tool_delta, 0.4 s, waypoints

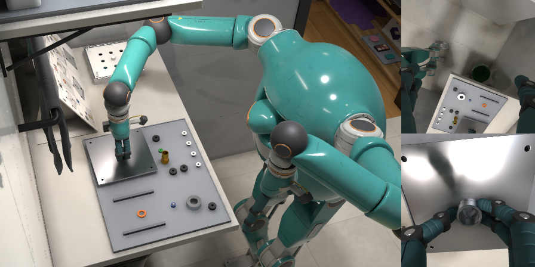R -162 1306 1119, 0 100 1, 33 1 -94, 25, tips 0 -22 145, 12 20 146, -12 21 146. L 222 1030 728, 1 100 0, -76 1 -65, 126, tips 0 75 145, 12 -74 147, -12 -74 147. Base. Camera 1350, 5 74 68, 100 -6 0

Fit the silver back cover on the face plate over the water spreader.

R520474449500500500485t500518493i500486495m500485495 L500500500500500501500 B500500500
